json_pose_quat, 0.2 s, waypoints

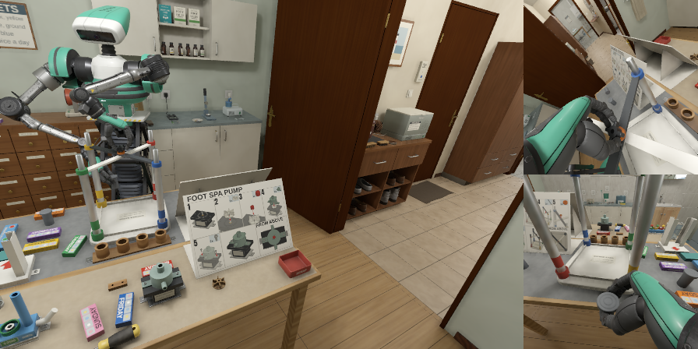R 295 20 97, -7 57 -82, 99 12 -1, 22, tips 15 26 124, 24 63 126, 6 63 125, -10 43 56, -22 42 51. L 508 152 361, 0 0 -100, 26 -97 0, 27, tips 15 -27 124, 24 -69 125, 7 -68 126, -10 -40 66, -21 -39 59. Base. Camera 1582 509 772, -88 19 -44, 17 98 8
{"right": {"position": [0.295, 0.020, 0.097], "rotation": [0.226, -0.634, -0.712, -0.198], "gripper": 0.022, "thumb": [0.015, 0.026, 0.124], "index": [0.024, 0.063, 0.126], "middle": [0.006, 0.063, 0.125], "ring": [-0.010, 0.043, 0.056], "little": [-0.022, 0.042, 0.051]}, "left": {"position": [0.508, 0.152, 0.361], "rotation": [0.001, 0.991, 0.131, 0.000], "gripper": 0.027, "thumb": [0.015, -0.027, 0.124], "index": [0.024, -0.069, 0.125], "middle": [0.007, -0.068, 0.126], "ring": [-0.010, -0.040, 0.066], "little": [-0.021, -0.039, 0.059]}, "base": [0.000, 0.000, 0.000]}

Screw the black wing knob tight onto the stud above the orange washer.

{"right": {"rotation": [0.225, -0.635, -0.711, -0.201], "gripper": 0.005, "thumb": [0.016, 0.040, 0.121], "index": [0.022, 0.055, 0.123], "middle": [0.006, 0.059, 0.124], "little": [-0.022, 0.042, 0.050]}, "left": {"position": [0.508, 0.152, 0.360], "rotation": [0.000, 0.997, -0.074, -0.001], "gripper": 0.008, "thumb": [0.016, -0.042, 0.120], "index": [0.023, -0.061, 0.124], "middle": [0.006, -0.060, 0.123], "ring": [-0.010, -0.040, 0.063], "little": [-0.021, -0.039, 0.057]}}
